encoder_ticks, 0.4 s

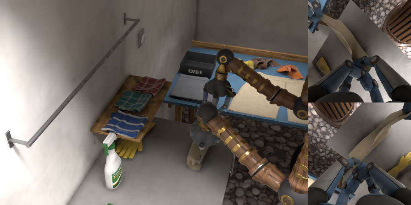R joints -23 -5 37 119 19 -113 -6, 493 -283 1063, 8 24 -97, 100 0 8, 0, tips 0 -10 178, -25 0 113, 0 7 176, 16 0 147. L joints -83 -3 55 114 22 -95 33, 485 -61 1054, 7 -41 -91, -100 0 -8, 0, tips 0 4 174, -25 0 113, 0 -14 180, 16 0 147. Torso joints 666. Base. Camera 279 1205 2206, 26 -76 -59, -95 -32 -1
1787,1997,2464,3406,2262,758,1979,0,0,-10,178,-25,0,113,0,7,176,16,0,147,1107,2010,2669,3343,2296,963,2419,0,0,4,174,-25,0,113,0,-14,180,16,0,147,666,0,0,2048

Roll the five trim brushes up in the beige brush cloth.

1787,2013,2465,3392,2249,752,1974,0,0,-3,174,-26,0,114,0,3,174,20,0,143,1121,2044,2685,3324,2278,941,2386,0,0,1,172,-26,0,113,0,-3,174,20,0,143,666,0,0,2048
